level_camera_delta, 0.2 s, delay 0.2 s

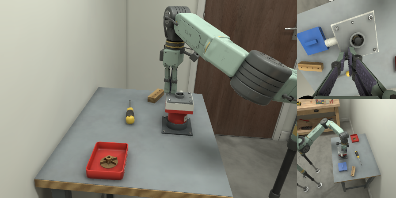R 96 335 805, 0 100 0, -37 0 -93, 8. Base. Camera 473, 2 43 90, 100 -4 0

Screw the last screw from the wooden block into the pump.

R500500500500514500507 B500500500
